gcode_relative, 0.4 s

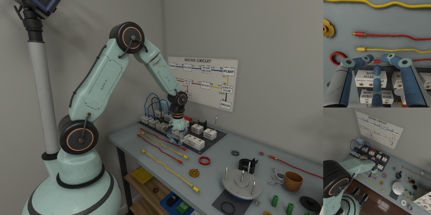R 416 -76 76, 0 0 -100, 46 89 0, 20, tips 0 -18 147, 16 9 146, -15 9 146. Base. Camera -154 -593 590, 62 69 -38, 73 -68 -5

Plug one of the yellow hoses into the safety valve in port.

G91 G1 X-0.7 Y-1.0 Z-3.6 A0.0 B0.0 C0.0 S20.6
